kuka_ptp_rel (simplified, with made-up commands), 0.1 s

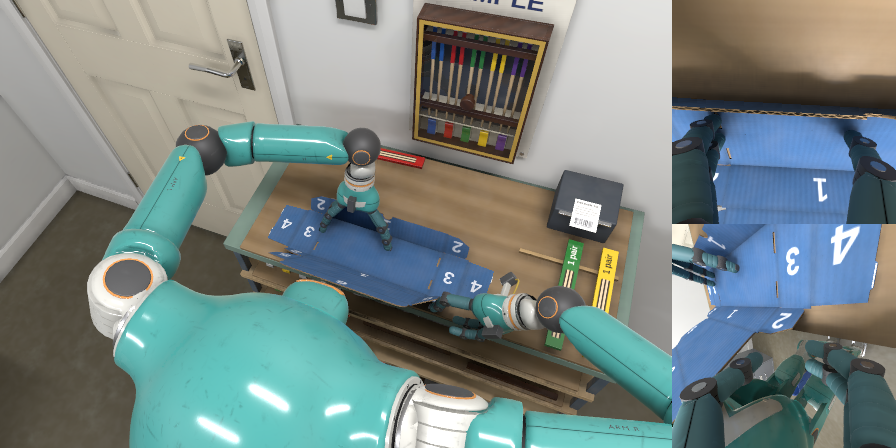R joints 41 96 -53 134 121 -37 116, 292 -189 909, 1 70 -71, -1 -71 -70, 46, tips 0 -32 145, 12 31 147, -12 31 147. L joints 87 37 -75 89 -85 90 -22, 423 54 876, -24 2 -97, -2 -100 -2, 126, tips 0 76 145, 12 -75 146, -12 -74 147. Torso joints 470. Base. Camera -128 -233 1855, 48 29 -83, 39 -92 -9

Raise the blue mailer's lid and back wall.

R: PTP_REL {A1 1.02, A2 -1.49, A3 -0.08, A4 -1.02, A5 0.92, A6 -0.03, A7 -0.25}
R: GRIP(47.9)
L: PTP_REL {A1 0.09, A2 0.05, A3 0.04, A4 0.16, A5 0.00, A6 0.04, A7 0.15}
L: GRIP(118.3)
